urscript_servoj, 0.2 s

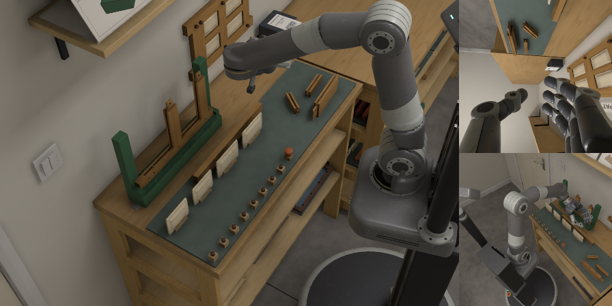R joints -2 9 -5 114 -84 89 7, 485 -242 344, -9 -82 -56, 99 -15 5, 29, tips 0 -27 176, 30 25 178, 0 25 178, -30 25 178. Torso joints 778. Base. Camera 113 1133 1505, 24 -62 -75, -95 -31 -5
servoj([-0.0422, 0.1575, -0.0817, 1.9876, -1.4688, 1.5584, 0.1249])
rq_move(207)
set_thumb([0.000, -0.027, 0.176])
set_index([0.030, 0.025, 0.178])
set_middle([0.000, 0.025, 0.178])
set_ring([-0.030, 0.025, 0.178])
set_torso([0.778])
set_base([0.000, 0.000, 0.0000])

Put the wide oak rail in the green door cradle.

servoj([0.0116, 0.0910, -0.1142, 2.1037, -1.4577, 1.4325, 0.1812])
rq_move(206)
set_ring([-0.030, 0.026, 0.178])
set_base([0.000, 0.000, -0.0004])
